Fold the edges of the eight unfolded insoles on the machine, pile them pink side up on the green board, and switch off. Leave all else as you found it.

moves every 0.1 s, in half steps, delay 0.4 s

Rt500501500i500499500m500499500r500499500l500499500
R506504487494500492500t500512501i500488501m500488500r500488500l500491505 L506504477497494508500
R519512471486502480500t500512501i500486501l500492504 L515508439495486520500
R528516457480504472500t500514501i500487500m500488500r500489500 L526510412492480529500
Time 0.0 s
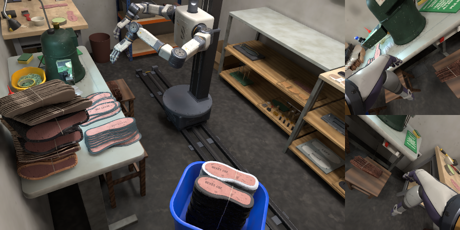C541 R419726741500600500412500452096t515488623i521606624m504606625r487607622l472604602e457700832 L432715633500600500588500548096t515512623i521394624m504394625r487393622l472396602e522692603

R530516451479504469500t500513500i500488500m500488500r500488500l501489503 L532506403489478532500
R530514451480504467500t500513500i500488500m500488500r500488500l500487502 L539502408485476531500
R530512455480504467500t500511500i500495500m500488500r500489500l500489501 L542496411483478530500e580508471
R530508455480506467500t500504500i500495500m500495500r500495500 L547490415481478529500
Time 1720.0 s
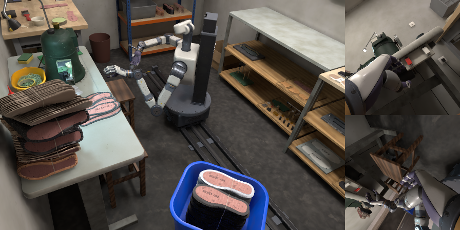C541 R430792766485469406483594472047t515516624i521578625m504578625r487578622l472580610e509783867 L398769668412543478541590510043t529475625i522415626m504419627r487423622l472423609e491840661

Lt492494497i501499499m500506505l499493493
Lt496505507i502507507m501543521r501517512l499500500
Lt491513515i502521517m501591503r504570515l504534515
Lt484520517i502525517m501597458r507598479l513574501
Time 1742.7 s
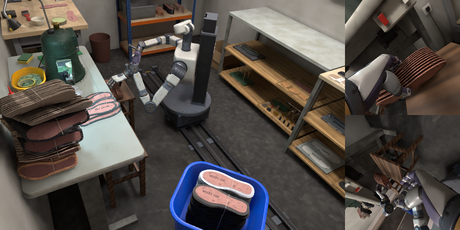C541 R430792766485469406483594472047t515516624i521578625m504578625r487578622l472580610e509783867 L405799670466593483583538542069t515498624i521414625m505416625r487415622l473414609e479831657

hold
hold
hold
hold
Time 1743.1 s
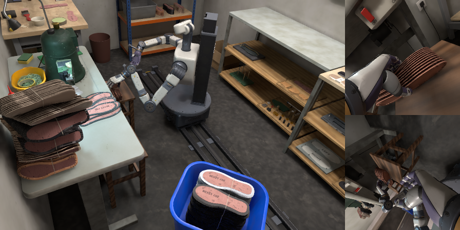C541 R430792766485469406483594472047t515516624i521578625m504578625r487578622l472580610e509783867 L402807676472595486585531543069t515498624i521414625m505416625r487415622l473413609e479832662

L500504500
L500508500
L500512500
L500498500
Lm500511498l500503501
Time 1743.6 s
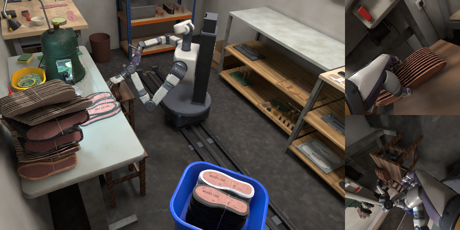C541 R430792766485469406483594472047t515516624i521578625m504578625r487578622l472580610e509783867 L402807676472595486585531543069t515498624i521414625m505416625r487415622l473413609e479833663

hold
hold
hold
hold
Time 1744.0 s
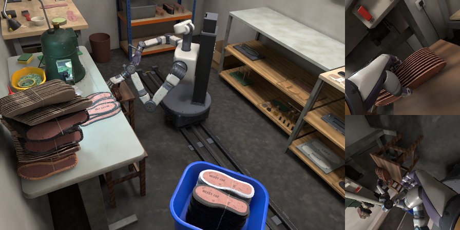C541 R430792766485469406483594472047t515516624i521578625m504578625r487578622l472580610e509783867 L402807676473595486585531543069t515498624i521414625m505416625r487415622l473413609e479833663

L500500500t499481500i500511500m500506499r500503500l500501500
Lt500498500i500501500m500501500r500501500l500501500
Lt500502500i500498500m500498500r500498500l500499500
Lt500503500i500496500m500496500r500496500l500496499
Lt500507500i500489500m500487500r500490500l500490497
Lt500510499i500486499m500484499r500487500l499487495
Lt500505500i500490500m500488500r500489500l499491496
Lm500495500r500493500
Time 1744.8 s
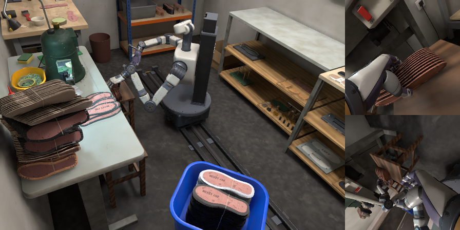C541 R430792766485469406483594472047t515516624i521578625m504578625r487578622l472580610e509783867 L402807676472595486585531543072t515501624i521413625m504415626r487414622l473413609e479833663

hold
hold
Li500501500
hold
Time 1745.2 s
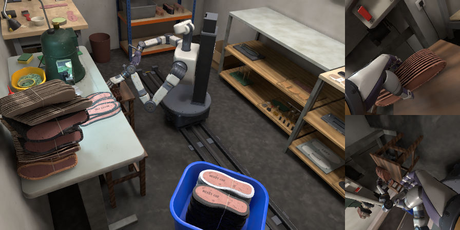C541 R430792766485469406483594472047t515516624i521578625m504578625r487578622l472580610e509783867 L402807676472595486585531543096t515510623i521398625m504399625r487401622l473400605e479833663

Lt500499500
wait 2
Lt500508497i500490496m500490497r500490497l500492495
Lt500513495i500489495m500489496r500488496
Lt500510496r500491496l500492495
Li500496498l499496497
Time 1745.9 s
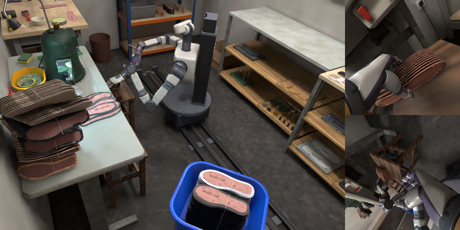C541 R430792766485469406483594472047t515516624i521578625m504578625r487578622l472580610e509783867 L402807676472595486585531543095t515508624i521399625m504398625r487398622l472399604e479833663

Lt500501499
hold
L500490500499498502500
L500470500496498505500l500498498
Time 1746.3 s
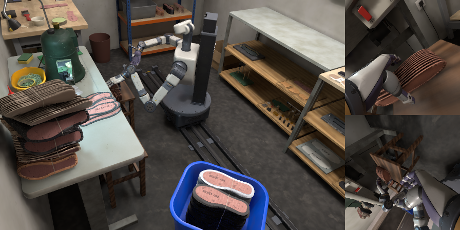C541 R430792766485469406483594472047t515516624i521578625m504578625r487578622l472580610e509783867 L402807676472595486585531543096t515519620i521388621m504387622r487387618l472390598e479833663

L503452499495500507500
L506444496495500507500
L509448486497500508500l499498498
L519456471495500507500
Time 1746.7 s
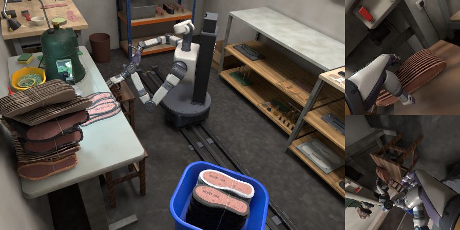C541 R430792766485469406483594472047t515516624i521578625m504578625r487578622l472580610e509783867 L402805676471595485584533543096t515519619i521387620m504387622r487386617l473392600e478832663

L530470451495498507500
L541480432495498507500l499498498
L549488415498498506500
L554492406498498506500
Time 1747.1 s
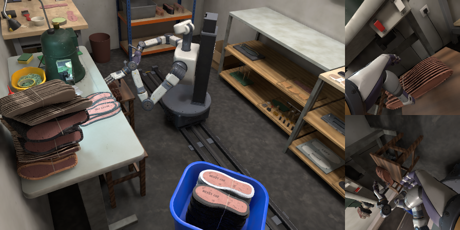C541 R430792766485469406483594472047t515516624i521578625m504578625r487578622l472580610e509783867 L404795673466592483582538542096t515519619i521387620m504387622r487386617l473393601e474828661

L558496400
L558496400497498503500
L558496400496498505500
L558496400496498505500
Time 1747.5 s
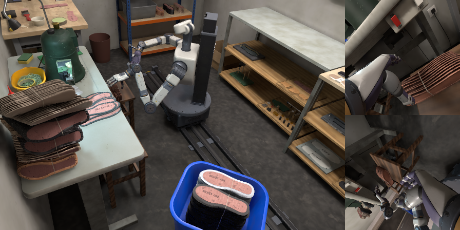C541 R430792766485469406483594472047t515516624i521578625m504578625r487578622l472580610e509783867 L411792660463591481580542542096t515519619i521387620m504387622r487386617l473394601e479829654

L553502402497498503500
L540512410
L521528421500498500500
L501548430501498498500
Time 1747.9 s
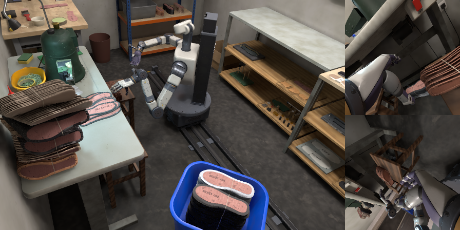C541 R430792766485469406483594472047t515516624i521578625m504578625r487578622l472580610e509783867 L424791637460589478578546542096t515519619i521387620m504387622r487386617l473394601e494834643

L480566442502498494500
L463584453505498491500
L452594460505498491500
L447598463505500491500
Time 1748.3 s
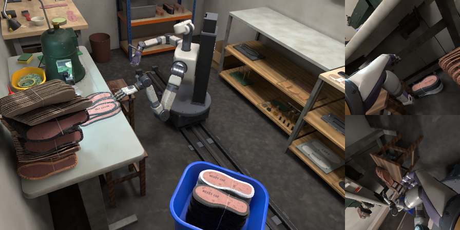C541 R430792766485469406483594472047t515516624i521578625m504578625r487578622l472580610e509783867 L430794622459589478578546543096t515519619i521387620m504387622r487386617l473394601e502836642

L447598463503500491500
L445598462506500489500
L447600463506500489500
L447596463505500491500
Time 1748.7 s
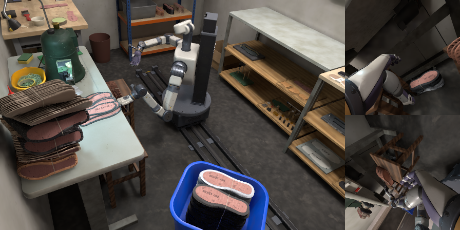C541 R430792766485469406483594472047t515516624i521578625m504578625r487578622l472580610e509783867 L423811613465592481580540545096t515519619i521387620m504387622r487386617l473394601e508840645

L447598463503500491500
L445596464505500491500
L455578470505500493500
L474542484
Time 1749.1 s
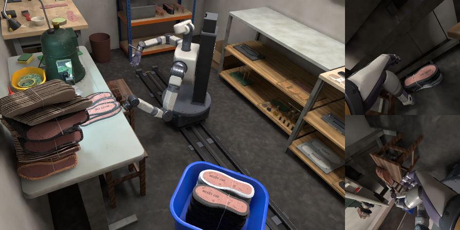C541 R430792766485469406483594472047t515516624i521578625m504578625r487578622l472580610e509783867 L411833604472595485583531546096t515519619i521387620m504387622r487386617l473394601e508841647

hold
hold
hold
L500500500
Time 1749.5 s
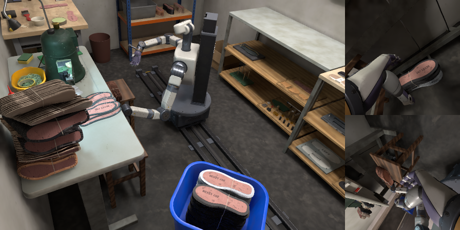C541 R430792766485469406483594472047t515516624i521578625m504578625r487578622l472580610e509783867 L403848598477597488585525547096t515519619i521387620m504387622r487386617l473394601e504839647

hold
L489514494
L469542481
L451568470497502501500
L444578466497502503500
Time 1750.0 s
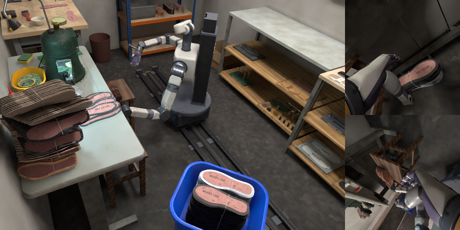C541 R430792766485469406483594472047t515516624i521578625m504578625r487578622l472580610e509783867 L403849598477597488584526547096t515519619i521387620m504387622r487386617l473394601e504839647

L448576467
L455572472499502504500
L469566479
L481558487
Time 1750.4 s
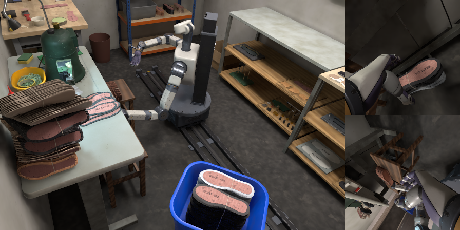C541 R430792766485469406483594472047t515516624i521578625m504578625r487578622l472580610e509783867 L395860593476596487585527546096t515519619i521387620m504387622r487386617l473394601e499837646

L486554491
L489552494
L491552495
L493550495
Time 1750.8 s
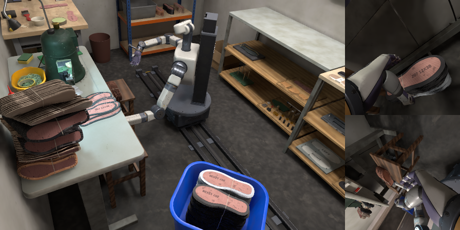C541 R430792766485469406483594472047t515516624i521578625m504578625r487578622l472580610e509783867 L388873589475596487585528545096t515519619i521387620m504387622r487386617l473394601e493833645

L495540496
L498524499
hold
hold
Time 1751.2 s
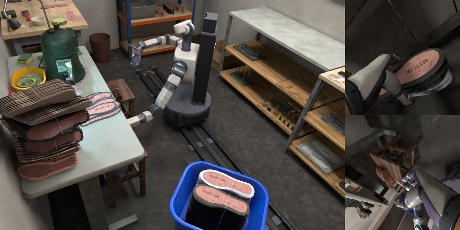C541 R430792766485469406483594472047t515516624i521578625m504578625r487578622l472580610e509783867 L386884588475596487585528545096t515519619i521387620m504387622r487386617l473394601e489831644

Lt500496502i500506503m500505503r500504503l499505503
Lt500495503
Lt500495503i500506503m500505503r500505503l499505503
Lt500496502i500500499m500505501r500506502l500505502
Lt500494502i500499499m500505501r500506501l500505502
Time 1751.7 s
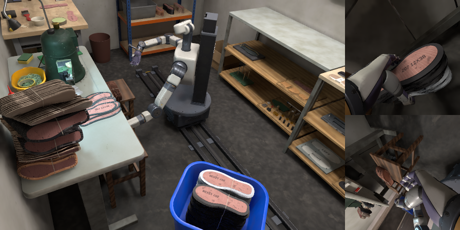C541 R430792766485469406483594472047t515516624i521578625m504578625r487578622l472580610e509783867 L386887588475596487585529545096t515519620i521388621m504388622r487387618l473396602e488830644

Lm500505500r500505501l500502501
Li500497499m500506500r500506500l500503502
Lt500498501m500505500r500505500
Lt500493500m500506500r500505500l500497499
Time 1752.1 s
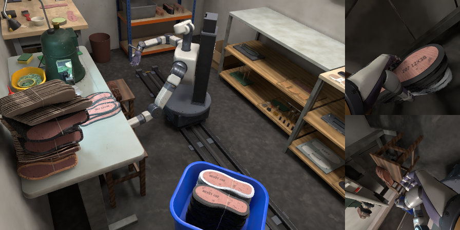C541 R430792766485469406483594472047t515516624i521578625m504578625r487578622l472580610e509783867 L386887588475596487585529545096t515512623i521392622m504395625r487395621l473404606e488830644

Lt500493501m500506501r500505500
Lm500505500r500505500
Lt500495500m500501500r500505500
Lr500505500l500498499
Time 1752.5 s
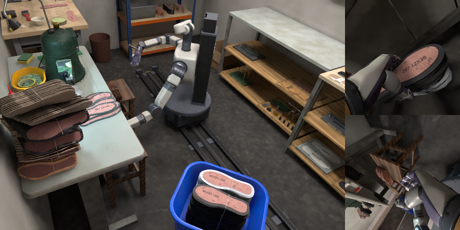C541 R430792766485469406483594472047t515516624i521578625m504578625r487578622l472580610e509783867 L386887588475596487585529545096t515507624i521389621m504402625r487401622l472405607e488830644

Lm500499500r500505500
Lt500496500i500503501m500502500r500495500
Lt500483501i500509503m500506500
Lt501470499i499515504m500509500
Lt501467498i499515504m500511500r500499500
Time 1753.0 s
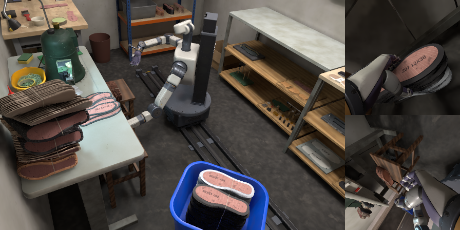C541 R430792766485469406483594472047t515516624i521578625m504578625r487578622l472580610e509783867 L386887588475596487585528545089t515500624i521389621m504404625r487408621l472400605e488830644

Lt502467497i499514504m500513500r500505501
hold
hold
L500488500r500501500
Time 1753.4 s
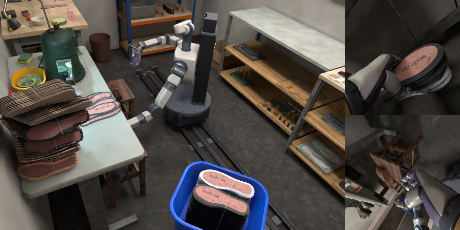C541 R430792766485469406483594472047t515516624i521578625m504578625r487578622l472580610e509783867 L386887588475596487585528545082t515497625i521394623m504404625r487402622l472400605e488830644

L500476500
L500466500
L501462503
L501462503
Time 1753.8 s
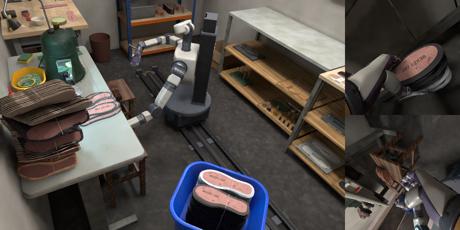C541 R430792766485469406483594472047t515516624i521578625m504578625r487578622l472580610e509783867 L386886588475596487585528545082t515496625i520394623m504405626r487406622l472400605e488830644

L502462501499500502500t500468496i500514503m501512499r500499500
L500474500
L500484500
L500494500r500502500
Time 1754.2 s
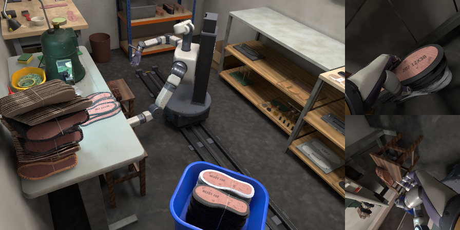C541 R430792766485469406483594472047t515516624i521578625m504578625r487578622l472580610e509783867 L386880588475596487585528545082t516496625i520394623m504405626r487406622l472400605e490832644

hold
hold
Lt502467497i500512503r500499500
hold
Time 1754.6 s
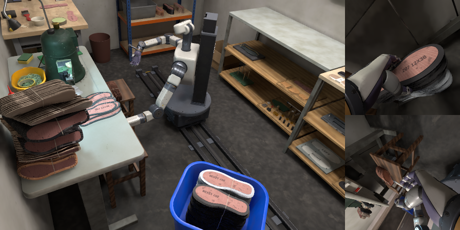C541 R430792766485469406483594472047t515516624i521578625m504578625r487578622l472580610e509783867 L386877588474596487585529545081t515496625i521395623m504405626r487406622l472400605e491832644

hold
Lr500502500
hold
hold
Lr500499500
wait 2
L501488503i499512503r500501500
L503480503
L504476506501500498500
L504478506
L504478506
L505478504501500498500
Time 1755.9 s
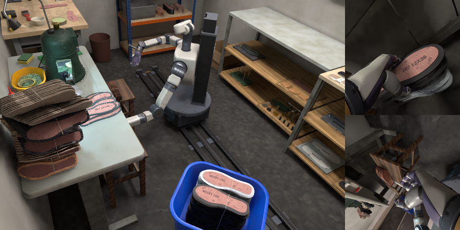C541 R430792766485469406483594472047t515516624i521578625m504578625r487578622l472580610e509783867 L386877588474596487585529545082t515496625i521395623m504405626r487405622l472400605e491832644

L505476504
L503478503501500498500
L501484503
hold
